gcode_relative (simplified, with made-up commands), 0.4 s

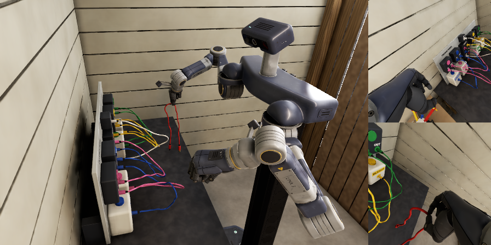R 314 -475 331, 0 0 -100, -7 -100 0, 0, tips 18 37 107, 20 53 108, 6 45 64, -10 42 57, -22 41 52. L 406 342 511, 12 -25 -96, -88 43 -22, 12, tips 15 -28 124, 16 -66 125, 6 -44 75, -10 -40 66, -21 -39 59. Base. Camera 598 864 1014, -22 -83 -51, -97 24 2

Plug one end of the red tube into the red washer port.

T1 G91 G1 X9.2 Y23.2 Z22.4 A0.1 B0.1 C-10.4 S0.0
T2 G91 G1 X-0.1 Y0.3 Z0.0 A0.0 B0.0 C0.0 S12.3
